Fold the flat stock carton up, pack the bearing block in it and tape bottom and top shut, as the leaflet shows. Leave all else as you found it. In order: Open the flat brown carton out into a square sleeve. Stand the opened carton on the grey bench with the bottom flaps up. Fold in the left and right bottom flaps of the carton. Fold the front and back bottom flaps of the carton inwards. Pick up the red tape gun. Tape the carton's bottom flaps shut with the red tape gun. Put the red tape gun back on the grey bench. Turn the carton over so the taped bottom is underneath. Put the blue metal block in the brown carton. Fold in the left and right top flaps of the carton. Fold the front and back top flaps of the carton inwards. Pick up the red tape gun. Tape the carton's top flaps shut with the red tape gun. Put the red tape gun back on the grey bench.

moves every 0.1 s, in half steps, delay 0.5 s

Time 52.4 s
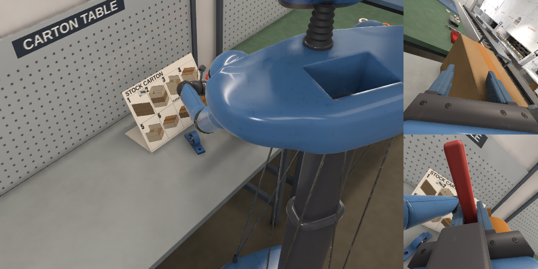C543 R507748590425500566545427552026e619782525 L527789642589521540545458421066e499758545

R494528498
R497528501503500497500
R502518507
R508504513503500499500
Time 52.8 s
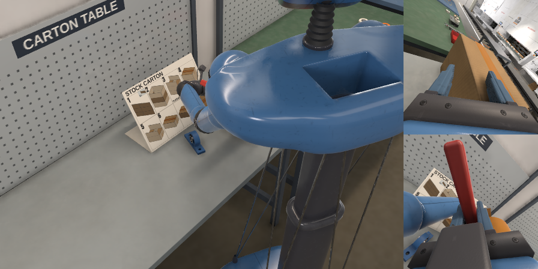C543 R504751586424500565542424549026e618782525 L527789642589521540545458421066e499758545

R511500517503500497500
R509500516504502495500
R507510511503502497500
R503522510
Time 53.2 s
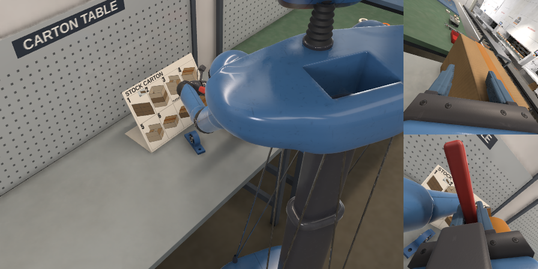C543 R503756586424500565541423548026e620782524 L527789642589521540545458421066e499758545

R503528510
R504528508
R504528508
R504526508504500495500
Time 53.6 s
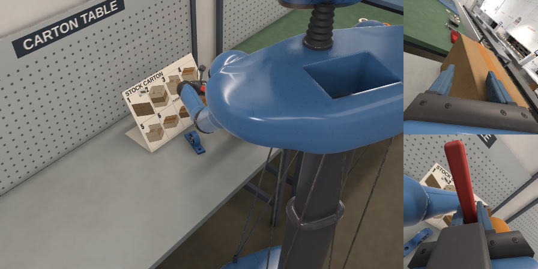C543 R505756588424500565541422548026e621781524 L527789642589521540545458421066e499758545

R505512510500500500500
R507498515494500504500
R514486522488500511500
R520476528482500515500
